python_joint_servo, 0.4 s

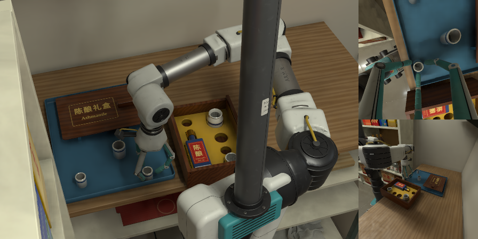R joints 103 27 -98 117 -93 81 -32, 407 14 43, 12 4 -99, 54 -84 4, 41, tips 0 -27 199, 23 13 199, -23 13 199. Torso joints 290. Base. Camera -424 403 1223, 59 -35 -73, -51 -86 0
arm.servo_j([1.793, 0.466, -1.706, 2.048, -1.624, 1.416, -0.561])
arm.gripper.move(0.041)
arm.move_thumb(0.000, -0.027, 0.199)
arm.move_index(0.023, 0.013, 0.199)
arm.move_middle(-0.023, 0.013, 0.199)
torso.move(0.290)
base.move(0.000, 0.000, 0.000)

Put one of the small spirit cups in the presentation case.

arm.servo_j([1.790, 0.465, -1.708, 2.046, -1.628, 1.414, -0.560])
arm.gripper.move(0.026)
arm.move_thumb(0.000, -0.018, 0.199)
arm.move_index(0.016, 0.009, 0.199)
arm.move_middle(-0.016, 0.010, 0.199)
